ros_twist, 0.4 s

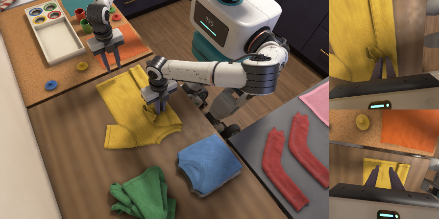R 531 -135 87, 0 0 -100, -100 -1 0, 37. L 450 124 21, 0 1 -100, -100 -1 0, 12. Base. Camera 674 539 808, -26 -44 -86, -86 52 -1

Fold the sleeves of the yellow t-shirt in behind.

right_twist: {linear: {x: 0.000, y: 0.000, z: 0.000}, angular: {x: 0.00, y: 0.00, z: 0.00}}
right_gripper: {position: 0.037}
left_twist: {linear: {x: 0.014, y: 0.000, z: 0.000}, angular: {x: -0.01, y: -0.01, z: 0.00}}
left_gripper: {position: 0.035}
cmd_vel: {linear: {x: 0.000, y: 0.000}, angular: {z: 0.000}}
